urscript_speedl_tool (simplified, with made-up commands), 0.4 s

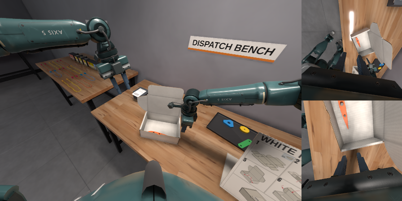R 179 472 330, 3 100 0, 22 0 98, 31. L -117 240 362, 22 97 -6, 75 -13 65, 33. Base. Head 1 40. Camera 1383, 0 64 76, 100 0 0

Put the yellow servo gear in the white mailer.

right: speedl(in_tool([-0.220, 0.044, 0.005, -0.02, -0.06, -0.30]), a=5)
right: rq_move(167)
left: speedl(in_tool([0.000, 0.000, 0.000, 0.00, 0.00, 0.00]), a=5)
left: rq_move(178)
set_base([0.000, 0.000, 0.000])
set_head([0.00, 0.00])
